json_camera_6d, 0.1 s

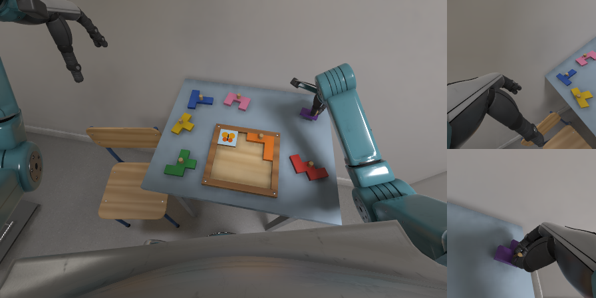R 315 -130 637, 0 48 88, 71 -62 34, 6, tips 16 35 125, 21 56 125, 4 56 126. L -290 -198 404, 0 48 87, -8 87 -48, 96, tips 15 12 123, 21 -106 124, 4 -106 125. Camera 540, 0 -49 -87
{"right": {"position": [0.315, -0.130, 0.637], "rotation": [-0.709, -0.619, 0.338, 0.705, -0.621, 0.343], "gripper": 0.006, "thumb": [0.016, 0.035, 0.125], "index": [0.021, 0.056, 0.125], "middle": [0.004, 0.056, 0.126]}, "left": {"position": [-0.290, -0.198, 0.404], "rotation": [0.997, 0.067, -0.039, -0.078, 0.872, -0.483], "gripper": 0.096, "thumb": [0.015, 0.012, 0.123], "index": [0.021, -0.106, 0.124], "middle": [0.004, -0.106, 0.125]}}

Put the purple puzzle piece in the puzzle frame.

{"right": {"position": [0.303, -0.141, 0.603], "rotation": [-0.779, -0.551, 0.300, 0.627, -0.682, 0.377], "gripper": 0.000, "thumb": [0.016, 0.042, 0.123], "index": [0.021, 0.053, 0.124], "middle": [0.005, 0.052, 0.125]}, "left": {"position": [-0.290, -0.198, 0.404], "rotation": [0.997, 0.067, -0.039, -0.078, 0.872, -0.483], "gripper": 0.096, "thumb": [0.015, 0.012, 0.123], "index": [0.021, -0.106, 0.124], "middle": [0.004, -0.106, 0.125]}}
